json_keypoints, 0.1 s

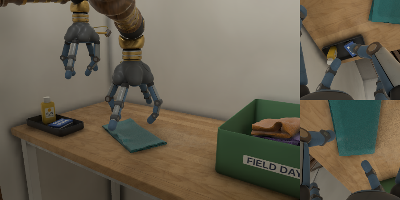R 448 -39 90, 0 -1 -100, 20 -98 1, 90, tips 0 -55 179, 146 0 157, 0 55 179, -146 0 157. L 509 233 209, 0 0 -100, 37 -93 0, 38, tips 0 12 179, 116 0 177, 0 -45 178, -129 0 171. Base. Camera -181 -481 339, 83 50 -25, 52 -86 0
{"right": {"points": [447.9, -37.6, 209.9, 436.6, 14.9, 89.3, 459.1, -92.8, 90.5], "thumb": [0.0, -55.0, 178.9], "index": [145.6, 0.2, 157.4], "middle": [-0.1, 54.6, 179.0], "ring": [-146.2, 0.1, 157.4]}, "left": {"points": [509.0, 232.5, 328.9, 519.6, 206.0, 208.8, 498.1, 259.3, 208.9], "thumb": [0.0, 12.1, 178.6], "index": [115.7, 0.1, 176.7], "middle": [0.0, -45.1, 178.5], "ring": [-128.8, 0.2, 171.2]}, "base": [0.0, 0.0, 0.000]}

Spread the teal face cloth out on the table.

{"right": {"points": [453.7, -32.9, 207.3, 447.9, 20.9, 86.8, 460.9, -88.5, 87.7], "thumb": [0.0, -55.2, 178.9], "index": [145.2, 0.2, 157.7], "middle": [-0.1, 54.8, 178.9], "ring": [-146.2, 0.1, 157.7]}, "left": {"points": [509.1, 232.6, 328.8, 519.6, 206.1, 208.8, 498.2, 259.3, 208.9], "index": [115.2, 0.1, 176.6], "middle": [0.0, -45.2, 178.4], "ring": [-129.0, 0.2, 171.3]}, "base": [0.0, 0.2, 0.000]}
